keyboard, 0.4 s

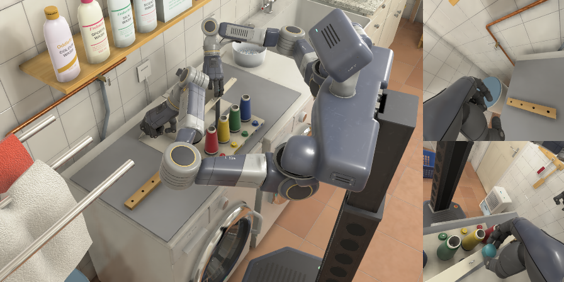R 24 1002 1307, 1 100 0, 8 0 -100, 21, tips 15 30 124, 25 66 125, 7 65 125, -10 40 62, -21 39 56. L -163 929 983, 0 100 0, 99 0 16, 18, tips 17 -24 107, 17 -70 108, 6 -43 74, -10 -40 66, -21 -39 60. Base. Camera 1229, 0 70 72, 100 0 0

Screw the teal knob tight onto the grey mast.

R> d2 i1 e48 x15 ring 0 1 -3 little -1 -1 -2 L> d1 w1
